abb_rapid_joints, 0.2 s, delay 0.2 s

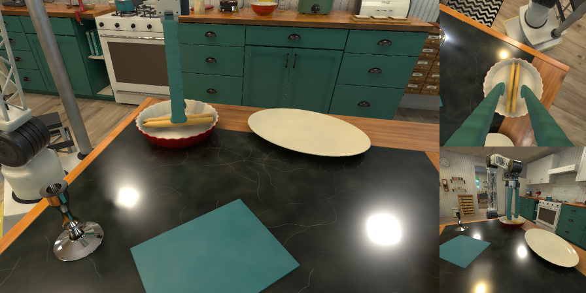R joints -51 5 106 0 70 -13, 440 466 74, 0 0 -100, -90 44 0, 66. Torso joints 156. Camera 1130 172 447, -69 44 -57, 54 84 0
MoveAbsJ [-50.9,4.7,105.6,0.0,69.9,-13.3], vmax, fine, tool0;
g_MoveTo 65.7;
Set_torso [156.1];

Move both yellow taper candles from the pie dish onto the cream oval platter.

MoveAbsJ [-50.9,5.4,109.0,0.0,65.6,-13.2], vmax, fine, tool0;
